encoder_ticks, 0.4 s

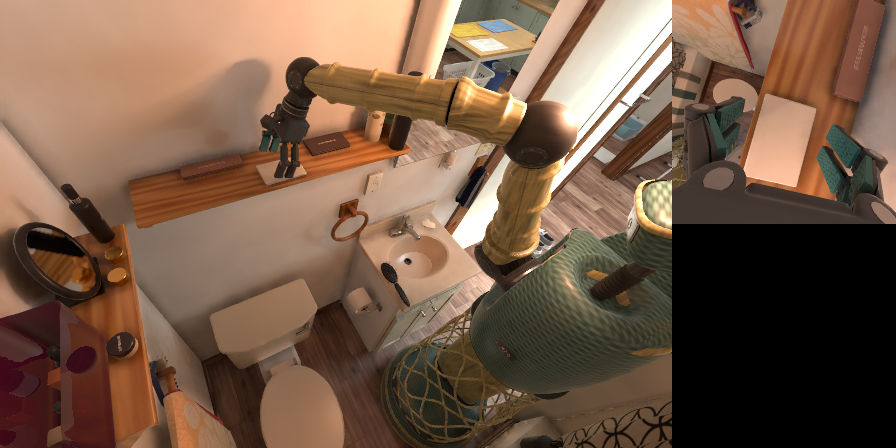R joints 158 1 -54 86 35 -69 -60, 642 -653 1151, 35 0 -94, 0 -100 0, 100. Torso joints 785. Camera 854 -24 1720, -36 -51 -78, -88 46 10
3850,2063,1432,3029,2441,1263,1362,100,785

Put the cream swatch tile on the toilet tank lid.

3846,2063,1431,3055,2451,1286,1344,100,785
